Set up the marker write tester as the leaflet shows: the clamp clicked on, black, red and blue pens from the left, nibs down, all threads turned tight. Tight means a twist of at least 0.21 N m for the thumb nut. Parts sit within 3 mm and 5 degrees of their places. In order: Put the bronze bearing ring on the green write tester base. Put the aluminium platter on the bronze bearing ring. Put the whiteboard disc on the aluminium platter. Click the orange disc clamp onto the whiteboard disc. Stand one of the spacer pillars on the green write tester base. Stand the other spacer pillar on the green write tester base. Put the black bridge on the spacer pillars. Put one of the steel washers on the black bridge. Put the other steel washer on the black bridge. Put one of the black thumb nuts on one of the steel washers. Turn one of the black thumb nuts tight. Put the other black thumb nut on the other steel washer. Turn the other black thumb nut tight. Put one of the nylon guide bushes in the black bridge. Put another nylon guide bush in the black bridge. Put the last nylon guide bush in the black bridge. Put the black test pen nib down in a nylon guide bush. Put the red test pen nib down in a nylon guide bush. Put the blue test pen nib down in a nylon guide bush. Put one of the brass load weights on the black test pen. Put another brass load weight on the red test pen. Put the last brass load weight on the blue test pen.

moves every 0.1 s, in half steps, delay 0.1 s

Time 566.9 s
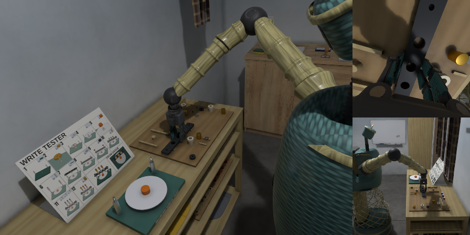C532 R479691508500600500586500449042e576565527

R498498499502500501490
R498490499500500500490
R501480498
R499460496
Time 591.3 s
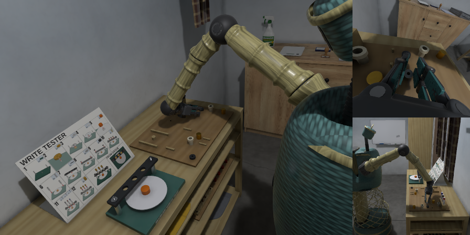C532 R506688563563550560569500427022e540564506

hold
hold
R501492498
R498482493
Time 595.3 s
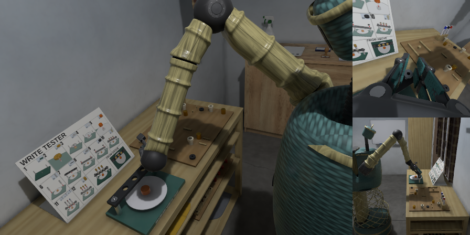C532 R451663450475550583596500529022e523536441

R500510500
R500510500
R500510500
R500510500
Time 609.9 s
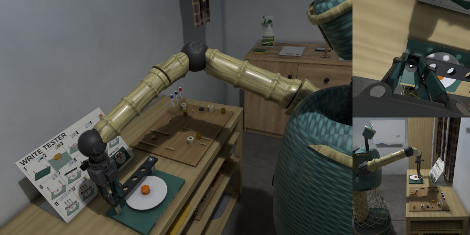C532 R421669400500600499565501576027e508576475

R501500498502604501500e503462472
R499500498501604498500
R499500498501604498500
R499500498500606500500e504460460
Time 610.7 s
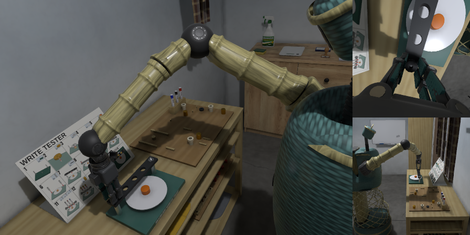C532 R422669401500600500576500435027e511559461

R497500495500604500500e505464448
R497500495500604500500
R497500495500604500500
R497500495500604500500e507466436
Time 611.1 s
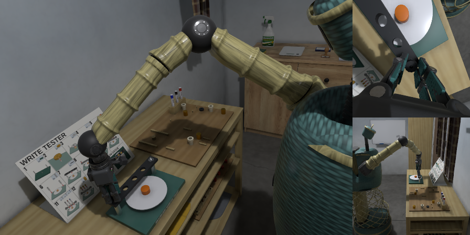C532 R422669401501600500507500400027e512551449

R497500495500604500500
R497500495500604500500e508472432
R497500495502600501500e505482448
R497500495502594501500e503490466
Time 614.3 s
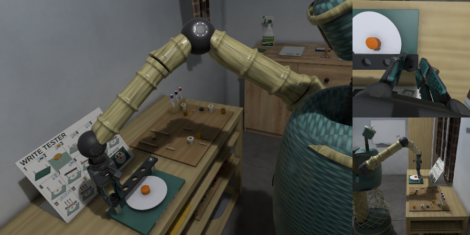C532 R421669400500600500441500419035e511557457

R500502500500396500500e492542547
R500500500499398502500
R500500500500398500500e494542540
R500500500500396500500
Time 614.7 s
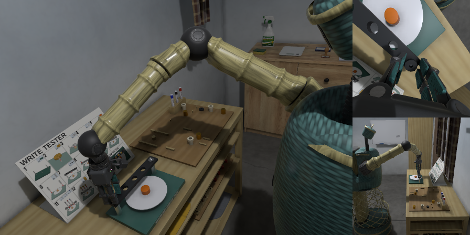C532 R421669400500600500505500400035e510563465

R500502500500398500500e495542534
R502500501501398502500
R502502501499396502500e495538528
R500500500500396500500e495542528
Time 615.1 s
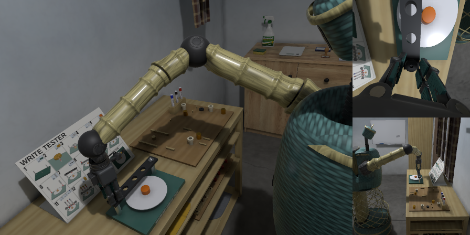C532 R421669400500600500580500440035e509574473

R499502502500396500500
R500500500500398500500e495536519
R501498498502398501500
R500500500500396500500e495536517
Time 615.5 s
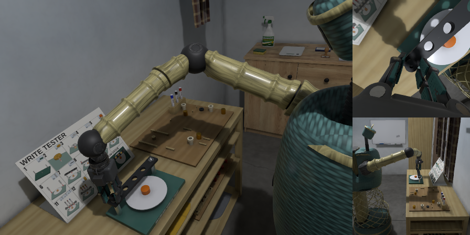C532 R421669400500600500599500514035e508581478

R500500500500398500500
R500502500500398500500e498534516
R501500498499396502500
R502502501500396500500e497530512
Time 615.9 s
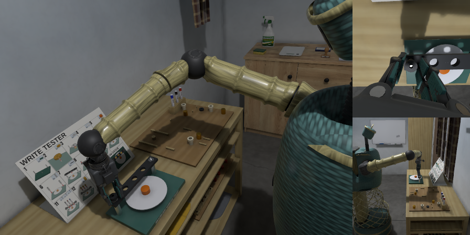C532 R421670400500600500569500573035e507587480

R500500500500396500500
R500502500500400500500e497528510
R500498500500424500500
R502500501500450500500
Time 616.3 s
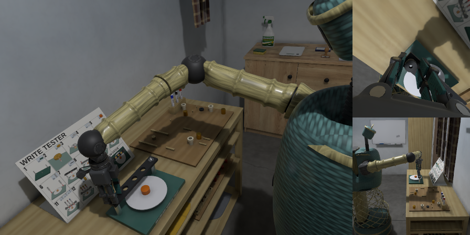C532 R421670400500600500495500600035e506594483

R501500498500476500500
R501500498
hold
hold
R500500500500522500487e501502502
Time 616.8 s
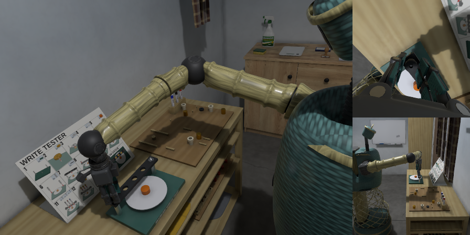C532 R421670400500600500485500599035e506594483

R500500500500548500500
R500500500500574500500e503484497
R500498500500592500500
R500498500500602500500e503474490
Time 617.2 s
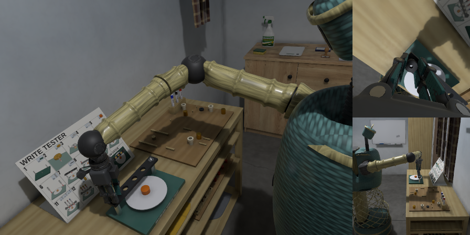C532 R421670400500600499526500597026e507591482

R500498500502604501494
R500498500500602500500e501472488
R500498500501602498500e501474488
R500498500501602498500e502470484
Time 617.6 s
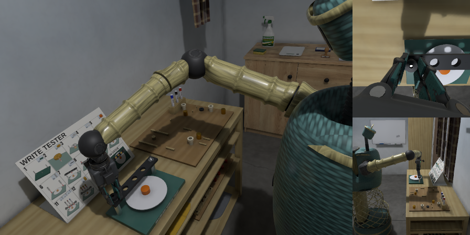C532 R421670400500600499586500551026e507585480

R500498500502602501500e503468482
R500498500502604499500
R500498500501604498500e504464478
R500498500500604500500
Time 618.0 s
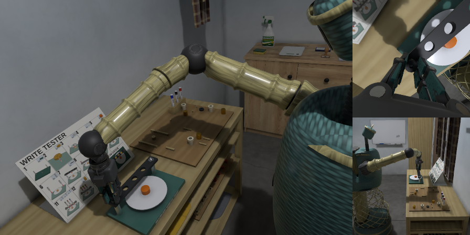C532 R421670400500600500599500486026e508580477

R500498500500602500500e504462476
R499498498501602498500e502468476
R499498498501602498500
R499498498500604500500e506460469
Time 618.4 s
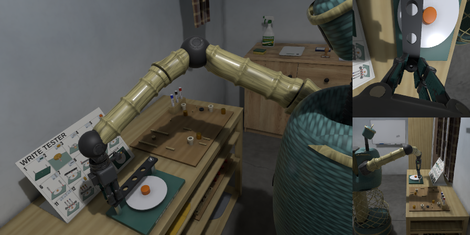C532 R421670400500600500553500415026e509570470

R499498498500602500500
R499498498500602500500e505460464
R499498498500602500500
R499498498500602500500e507460458
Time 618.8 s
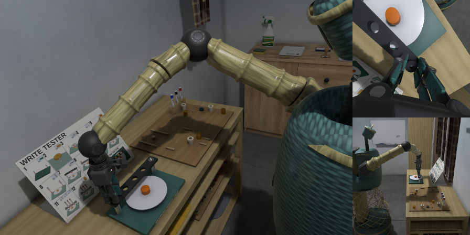C532 R421670400500600500479500402026e510561462

R499498498500602500500
R499498496500604500500e507462450
R499498496500602500500
R499498496500602500500e506462444
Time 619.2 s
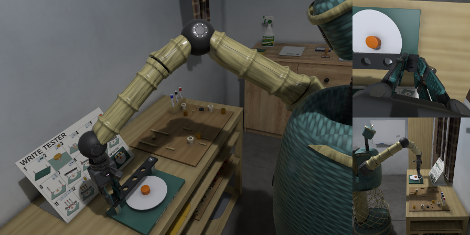C532 R421670400500600500422500437026e511555455

R499498496500602500500
R499498496500604500500e507468436
R500498494501598498500
R500498494501576498500
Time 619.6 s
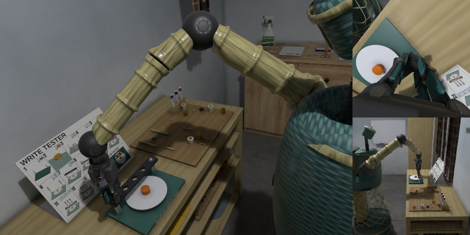C532 R421670401500600500400500510026e513547442

R500498494500550500500e503486466
R500498494500524500500
R499498496500508500500
hold
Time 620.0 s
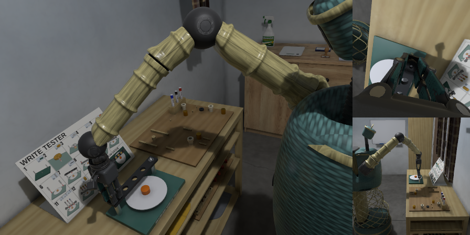C532 R421670401500600500413500549026e514544434

hold
R501500498500500500500
hold
hold
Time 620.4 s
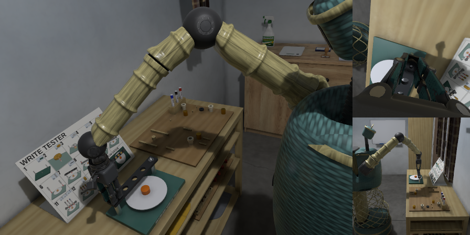C532 R421670401500600501414500550026e514544434

hold
R500500500500500500500
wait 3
R501498498499474502510
R499498496499448502500
R499498496500426500500e493522550
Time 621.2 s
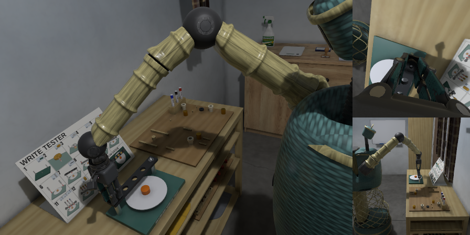C532 R421670401500600500410500544026e514544435

R501500498500408500500
R500500500500398500500e493534566
R500500500500398500500
R500500500500398500500e493538560
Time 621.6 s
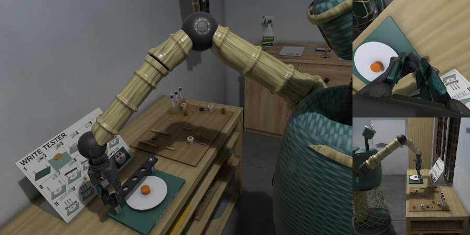C532 R421670400500600500404500471036e512552450

R499500502500398500500
R501500502500398500500e493540552
R502500501500396500500
R500500500500396500500e493542544
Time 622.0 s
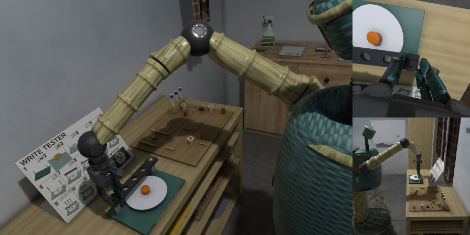C532 R421670400500600500444500417036e511558459

R500500500500398500500
R500500500500398500500e494542538
R500500500500398500500
R500502500500398500500e495542534
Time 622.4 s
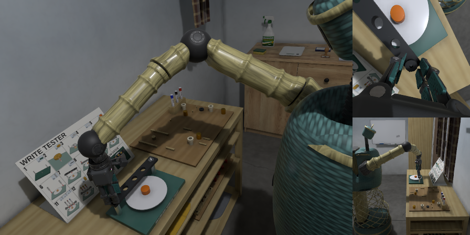C532 R421670400500600500518500402036e509567468

R500500500500396500500
R500502500500396500500e495538526
R500500500499398502500e495538526
R502500501499398502500
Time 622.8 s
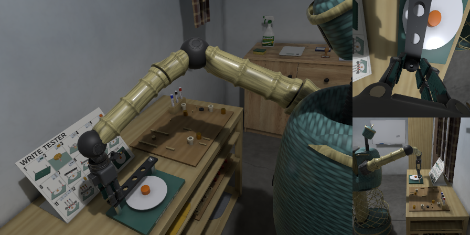C532 R421670400500600500587500451036e508577475

R502500501500396500500e495534517
R501500498500396500500e495538517
R498500499500398500500e496534515
R500500500500398500500e496532514
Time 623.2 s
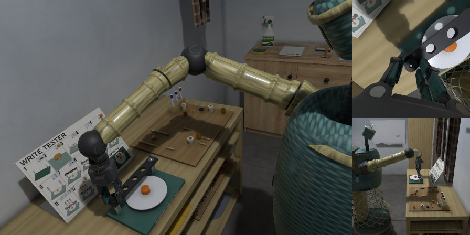C532 R421670400500600500599500517036e508583478

R502500501500398500500
R500502500499396502500e497528512
R500500500499396502500e497528512
R500500500500396500500e497528510
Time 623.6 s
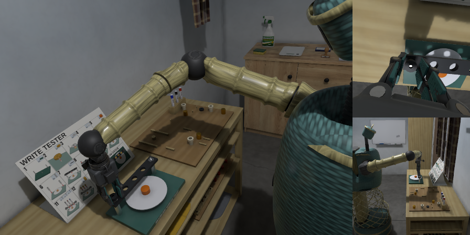C532 R421670400500600500559500581036e507589481

R500500500502402501500e496528507
R500500500500424500500
R502502499500450500500
R500500500500474500500
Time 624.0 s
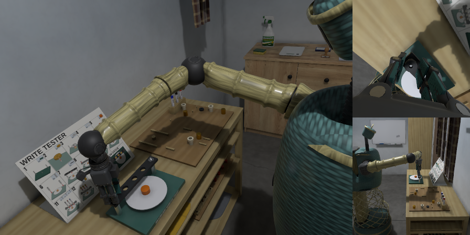C532 R421670400500600500489500599036e506595483

hold
hold
hold
R500498500500522500486
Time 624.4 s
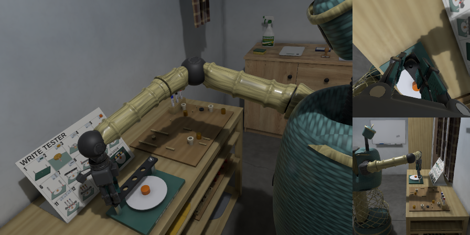C532 R421670400500600500481500598036e506595483

R500498500500548500500e502490499
R501500498500574500500e501488496
R500500500500594500500e503478495
R500500500500602500500e502476492
